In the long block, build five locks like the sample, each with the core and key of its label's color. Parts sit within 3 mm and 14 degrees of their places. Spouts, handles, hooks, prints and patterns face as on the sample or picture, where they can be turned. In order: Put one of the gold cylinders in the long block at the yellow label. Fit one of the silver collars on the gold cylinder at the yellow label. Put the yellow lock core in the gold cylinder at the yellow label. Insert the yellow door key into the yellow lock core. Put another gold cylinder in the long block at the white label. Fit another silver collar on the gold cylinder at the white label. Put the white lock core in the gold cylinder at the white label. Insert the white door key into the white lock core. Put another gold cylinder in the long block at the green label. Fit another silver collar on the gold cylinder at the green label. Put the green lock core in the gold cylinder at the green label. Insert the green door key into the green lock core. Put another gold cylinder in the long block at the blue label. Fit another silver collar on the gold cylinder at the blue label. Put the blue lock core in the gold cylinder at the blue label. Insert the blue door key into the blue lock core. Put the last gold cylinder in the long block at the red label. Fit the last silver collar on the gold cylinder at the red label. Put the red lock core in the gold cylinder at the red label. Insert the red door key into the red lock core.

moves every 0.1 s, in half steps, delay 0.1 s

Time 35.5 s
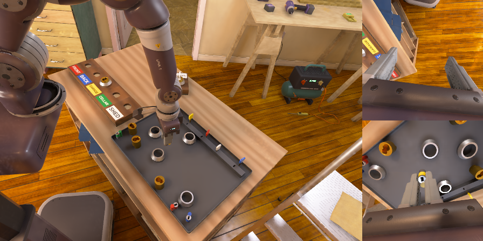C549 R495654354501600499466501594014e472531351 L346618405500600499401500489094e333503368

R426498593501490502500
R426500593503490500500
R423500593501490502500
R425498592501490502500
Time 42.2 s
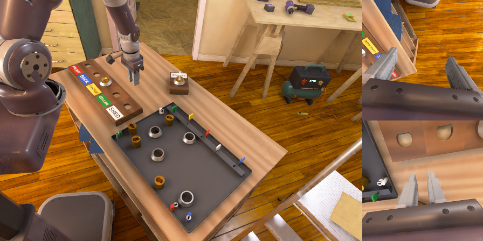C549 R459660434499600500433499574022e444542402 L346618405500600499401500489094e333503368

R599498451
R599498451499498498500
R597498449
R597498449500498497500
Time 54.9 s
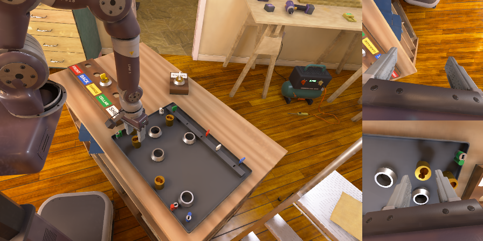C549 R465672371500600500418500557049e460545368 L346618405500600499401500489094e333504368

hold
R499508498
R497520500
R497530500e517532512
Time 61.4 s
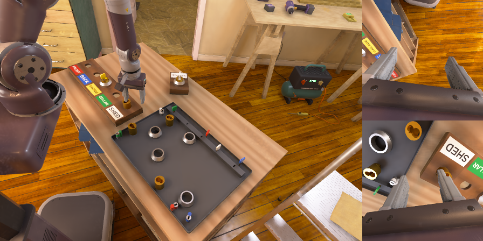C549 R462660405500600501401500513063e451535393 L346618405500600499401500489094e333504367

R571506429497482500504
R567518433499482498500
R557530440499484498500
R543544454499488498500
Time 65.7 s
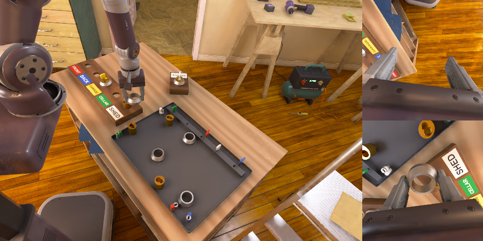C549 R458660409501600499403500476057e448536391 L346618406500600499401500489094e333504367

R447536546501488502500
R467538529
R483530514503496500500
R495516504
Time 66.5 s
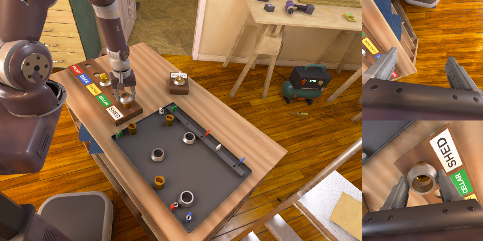C549 R449669418500600500405500469057e441544401 L346618405500600499401500489094e333504367

R499502498
R499506498
R498508497
R498506497
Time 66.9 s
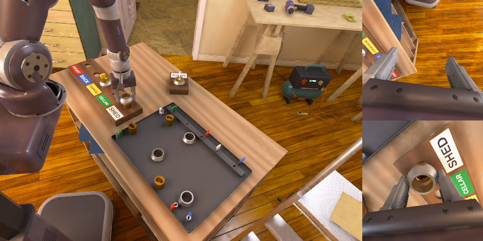C549 R449670418500600500405500469057e441545401 L346618405500600499401500489094e333504367

R498506497
R499508498
R499508498
R499508498
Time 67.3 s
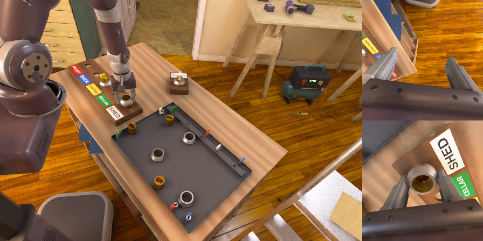C549 R449673418500600500405500469057e441547402 L346618405500600499401500489094e333504367

R499508498
R499508498
R498506497
R498506497
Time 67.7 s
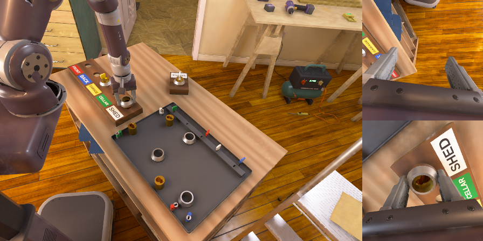C549 R449675418500600500405500469057e441550402 L346618405500600499401500489094e333504367

R499508498
R499508498
R499508498
R498506497
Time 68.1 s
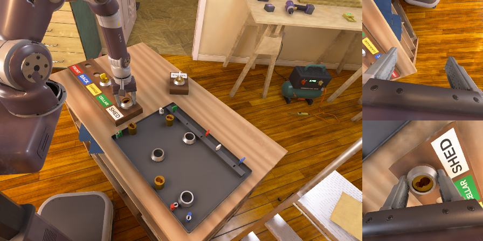C549 R449677418500600500405500469057e442552403 L346618405500600499401500489094e333504367

R499506498
R499508498
R499508498
R499506498
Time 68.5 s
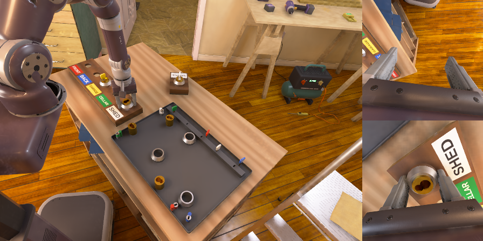C549 R449679418500600500405500469057e442554403 L346618405500600499401500489094e333504367

hold
hold
hold
R499498498
hold
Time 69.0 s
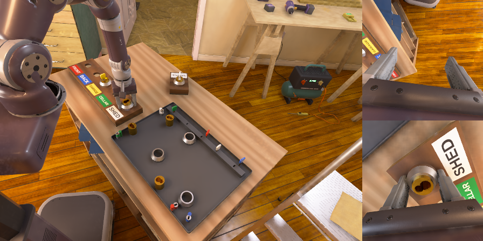C549 R449680418500600500405500469057e442555404 L346618405500600499401500489094e333504367

hold
hold
R499496498
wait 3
R499498498500500500511
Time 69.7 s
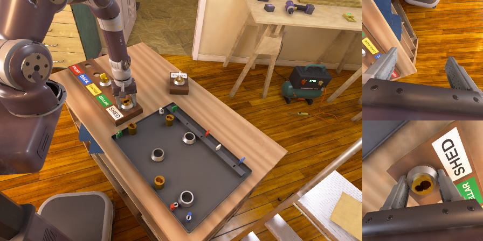C549 R449680418500600500405500469057e442554403 L346618405500600499401500489094e333504367

hold
hold
R498490497
R498476497
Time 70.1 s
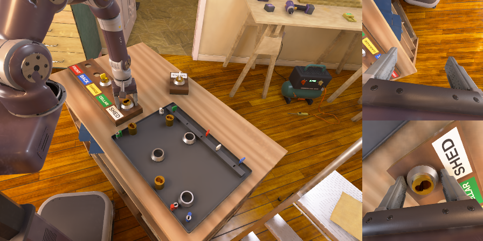C549 R449680418500600500405500469068e442554404 L346618405500600499401500489094e333504367

R500454497
R503432498500498500489
R526424495500494500500
R561430493500486500482
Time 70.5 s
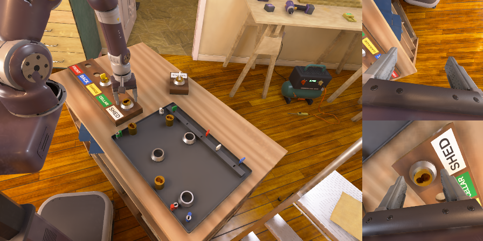C549 R449671418500600500405500468062e441546401 L346618405500600499401500489094e333504367

R591450493500480500500
R608472489500476500490
R611494489499476498500
R607510490499476498494
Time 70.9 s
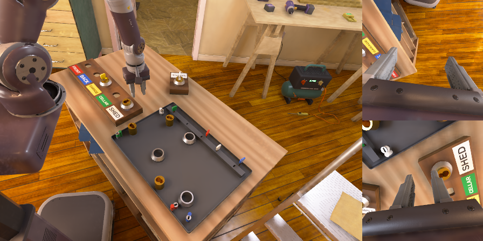C549 R466660417499600501410500456034e450539394 L346618405500600499401500489094e333504367

R588528489499480498500
R569548491499486498500
R543554494500490497500
R520546497
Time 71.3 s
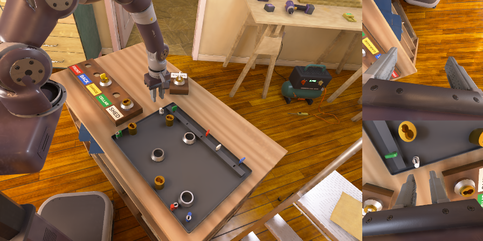C549 R485666416499600500417499444028e462547392 L346618405500600499401500489094e333504367

R506528498
R500512497
hold
hold
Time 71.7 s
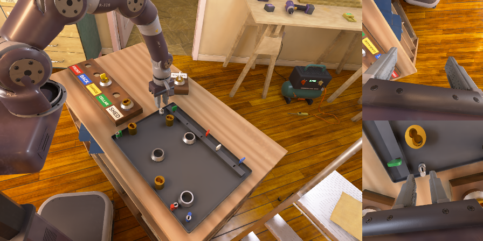C549 R488673415500600500418500442028e464554392 L346618405500600499401500489094e333504367

hold
R500506497
R500516497
R501528494500502500500
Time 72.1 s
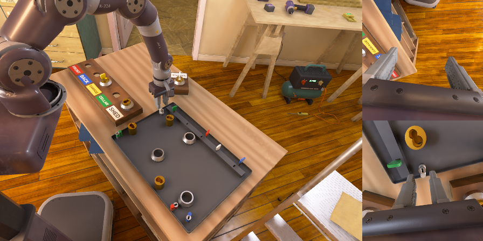C549 R488674415500600500418500442028e465555392 L346618405500600499401500489094e333504367

R501534494
R499530496
R498522497
R499510498
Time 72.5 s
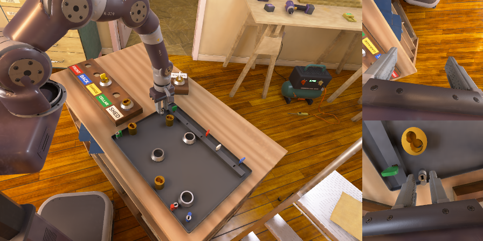C549 R488681415500600500418500443028e466561393 L346618405500600499401500489094e333504367

hold
hold
R498498497500500500478
hold
hold
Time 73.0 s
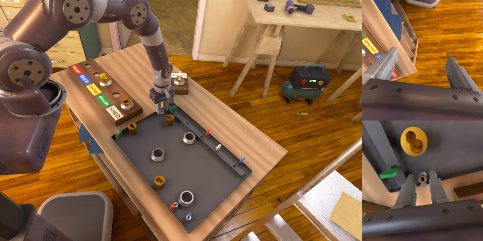C549 R488682415500600500418500443020e466562393 L346618405500600499401500489094e333504367

hold
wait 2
R499484498
R499466498
R497438500500502500500
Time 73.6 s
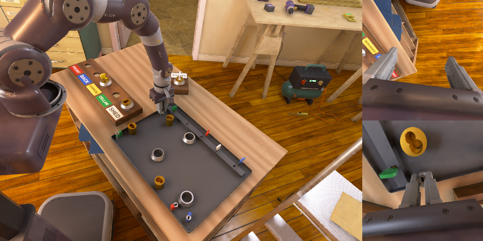C549 R488681415500600500418500443014e466561393 L346618405500600499401500489094e333504367

R494414499500506500500
R486400498500514500500
R477400500500522500500
R468422502498530501500
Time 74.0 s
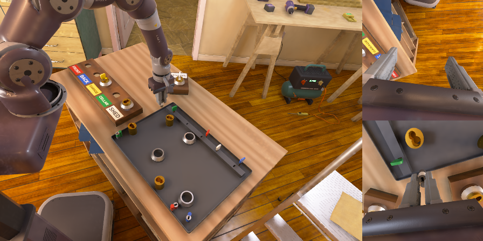C549 R487666415501600500415501447014e463547391 L346618405500600499401500489094e333504367

R464450500498534501500
R463476501498536501500
R463488501501538502500
R463496501501538502500
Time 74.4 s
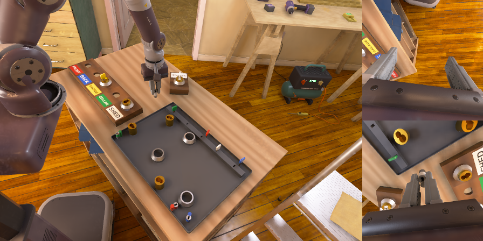C549 R480654415501600500405500469014e457536389 L346618405500600499401500489094e333504367

R463496501500538500500
R463496501500538500500
R463496501500536500500
R462498500500536500500
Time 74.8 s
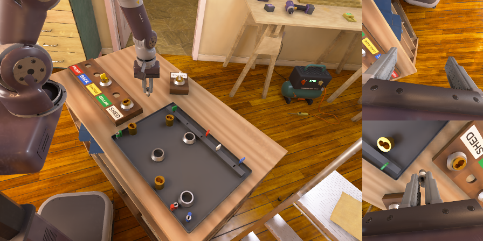C549 R473654416500600500400500496014e452535391 L346618405500600499401500489094e333504367

R463498501500538500500
R463498501501538502500
R463498501501538502500
R462498500500536500500
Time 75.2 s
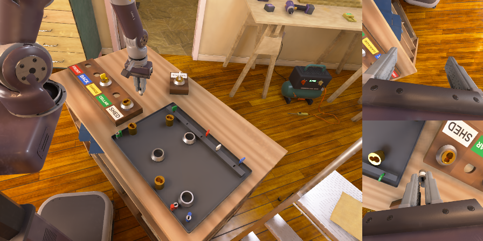C549 R465654416500600500403500523014e448533392 L346618405500600499401500489094e333504367

R462498500500536500500
R463498501500538500500
R463498501500538500500
R463502501500536500500
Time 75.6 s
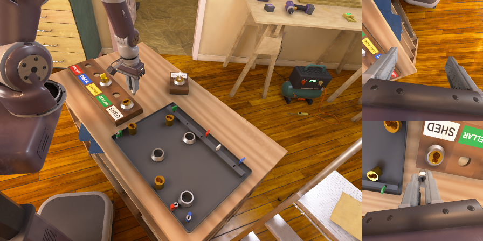C549 R458654417500600500413500549014e444532393 L346618405500600499401500489094e333504367

R464508500501534502500
R469522499501530502500
R473536501500526500500
R480540500500518500500
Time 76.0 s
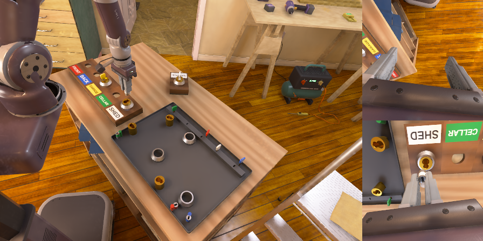C549 R451657417500600500427500569014e440534396 L346618405500600499401500489094e333504367

R492532499
R498516497502502499500
hold
hold
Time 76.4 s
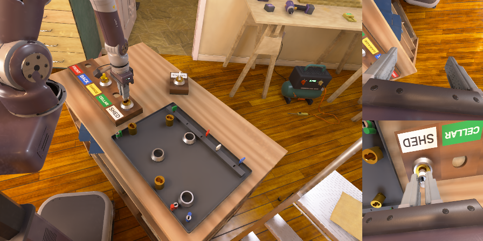C549 R448664417500600499433500574014e440540399 L346618406500600499401500489094e333504367

hold
R499498498
R499502498
R499506498
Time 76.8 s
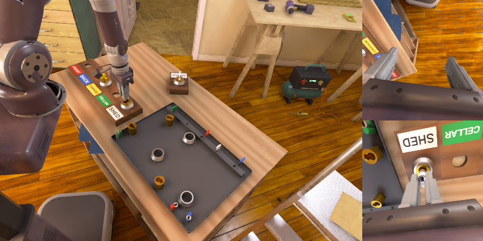C549 R448664417500600500433500575014e439540399 L346618405500600499401500489094e333504367

R499508498
R498508497
R498508497
R499508498
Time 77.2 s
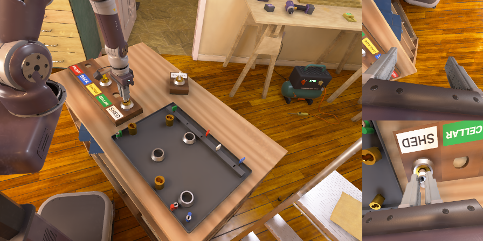C549 R448666417500600500433500575014e440541399 L346618405500600499401500489094e333504367

R499508498
R499508498
R499508498
R499508498
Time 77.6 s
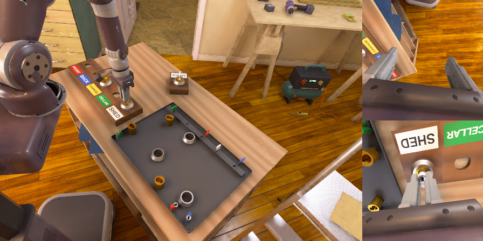C549 R448668418500600500433500575014e440543400 L346618405500600499401500489094e333504367

R498508497
R498508497
R499508498
R499506498
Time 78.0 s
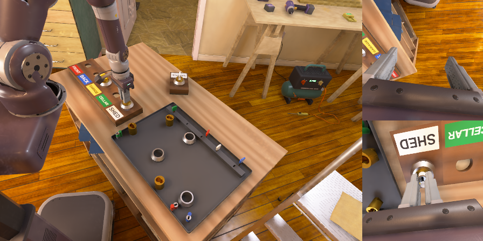C549 R448670417500600500433500575014e440545401 L346618405500600499401500489094e333504367

R499506498
R499506498
hold
hold
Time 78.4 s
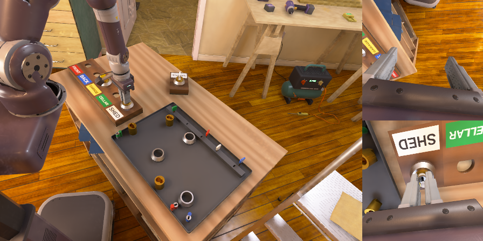C549 R448672418500600500433500575014e441547402 L346618405500600499401500489094e333504367

R498498497
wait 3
R499498498500500500511
hold
hold
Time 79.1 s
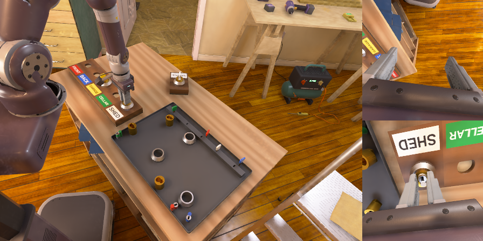C549 R448672418500600500433500575025e441547402 L346618405500600499401500489094e333504367

hold
R499490498
R499474498
R513458490
R539446475
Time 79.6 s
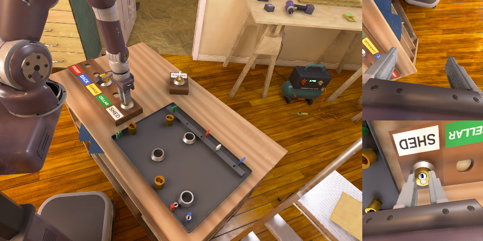C549 R448670418500600500433500575025e440545401 L346618405500600499401500489094e333504367

R566450461
R586464451
R597480445
R602490443
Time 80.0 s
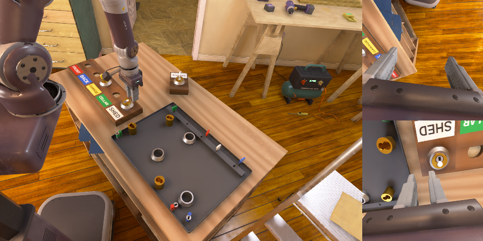C549 R460661411500600500433500575025e448537393 L346618405500600499401500489094e333504367

R602496443499500498497
R600498442
R600498442
R601498441
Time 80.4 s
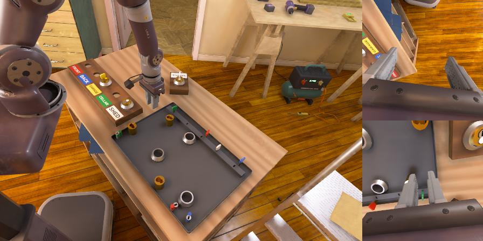C549 R482660400500600500433500575022e462538383 L347618405500600499401500489094e333504367

R600498440
R601498441
R601498441
R601500441
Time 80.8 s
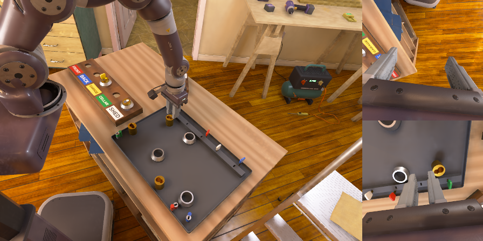C549 R503660388500600500433500575022e473541373 L346618405500600499401500489094e333504367

R600500442499502498497
R600498442
R598502444
R595506446
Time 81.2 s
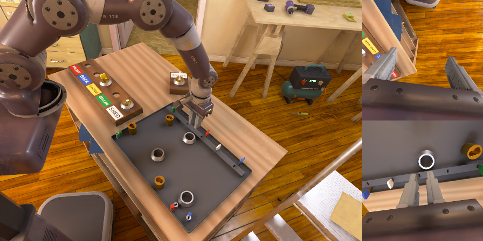C549 R524660376499600500434500575019e483548364 L346618405500600499401500489094e333504367

R584518452
R574530458
R554538468
R531538481
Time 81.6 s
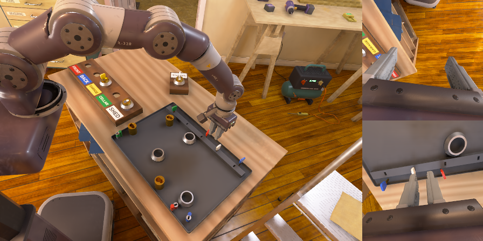C549 R542664366499600500434500575019e490561357 L346618405500600499401500489094e333504367

R512528493
R503514498
R499502498502500499500
hold
